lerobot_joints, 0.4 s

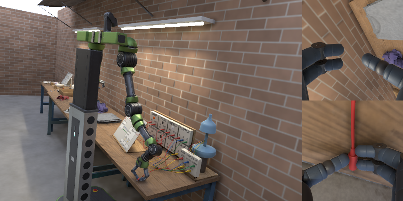R joints 94 18 43 -23 -95 -17, -10 -601 1, -16 -7 -99, 37 -93 0, 8, tips 0 -13 129, 12 12 130, -12 12 131. L joints 59 -4 139 0 -104 -90, 361 505 418, 75 -1 -66, -47 69 -55, 24, tips 0 21 130, 12 -20 131, -12 -20 130. Torso joints 822. Base. Camera -998 -1569 808, 71 68 -19, 71 -69 13
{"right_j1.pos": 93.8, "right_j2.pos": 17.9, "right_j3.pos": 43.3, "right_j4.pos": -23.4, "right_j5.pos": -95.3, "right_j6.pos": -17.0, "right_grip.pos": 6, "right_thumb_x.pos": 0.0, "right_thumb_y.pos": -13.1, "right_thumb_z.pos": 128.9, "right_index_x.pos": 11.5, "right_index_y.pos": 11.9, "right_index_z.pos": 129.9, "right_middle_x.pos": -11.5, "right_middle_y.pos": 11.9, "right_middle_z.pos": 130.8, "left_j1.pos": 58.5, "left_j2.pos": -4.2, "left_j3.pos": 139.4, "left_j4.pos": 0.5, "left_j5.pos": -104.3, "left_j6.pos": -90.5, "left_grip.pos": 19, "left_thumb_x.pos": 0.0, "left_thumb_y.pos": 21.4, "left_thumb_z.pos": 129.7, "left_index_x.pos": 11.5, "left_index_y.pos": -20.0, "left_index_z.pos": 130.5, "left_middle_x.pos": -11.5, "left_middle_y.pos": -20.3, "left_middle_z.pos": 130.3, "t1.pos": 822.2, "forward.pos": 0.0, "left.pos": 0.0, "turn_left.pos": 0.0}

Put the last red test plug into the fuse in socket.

{"right_j1.pos": 93.7, "right_j2.pos": 18.1, "right_j3.pos": 42.5, "right_j4.pos": -23.4, "right_j5.pos": -94.8, "right_j6.pos": -16.7, "right_grip.pos": 0, "right_thumb_x.pos": 0.0, "right_thumb_y.pos": 3.4, "right_thumb_z.pos": 117.3, "right_index_x.pos": 11.5, "right_index_y.pos": -1.0, "right_index_z.pos": 123.3, "right_middle_x.pos": -11.5, "right_middle_y.pos": -1.8, "right_middle_z.pos": 122.5, "left_j1.pos": 58.5, "left_j2.pos": -4.1, "left_j3.pos": 139.4, "left_j4.pos": 0.4, "left_j5.pos": -104.4, "left_j6.pos": -90.5, "left_grip.pos": 19, "left_thumb_x.pos": 0.0, "left_thumb_y.pos": 20.7, "left_thumb_z.pos": 129.4, "left_index_x.pos": 11.5, "left_index_y.pos": -19.6, "left_index_z.pos": 130.6, "left_middle_x.pos": -11.5, "left_middle_y.pos": -20.3, "left_middle_z.pos": 130.3, "t1.pos": 822.0, "forward.pos": 0.0, "left.pos": 0.0, "turn_left.pos": 0.0}
